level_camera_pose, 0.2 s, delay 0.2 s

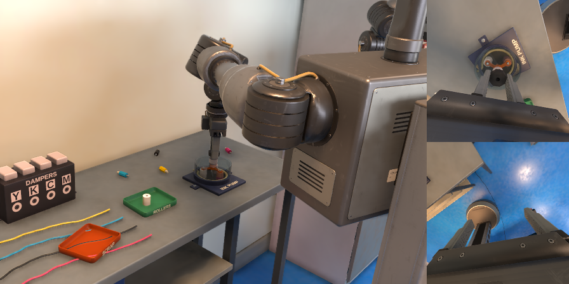R 479 451 1416, 0 100 0, 87 0 50, 110. L 49 605 1398, 0 100 0, 10 0 -100, 32. Base. Camera 700, 3 38 93, 100 -8 0
R620613604500600500587500550110 L512651599500600500510500400032 B500500500

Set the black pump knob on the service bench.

L512650599500600500585500448026
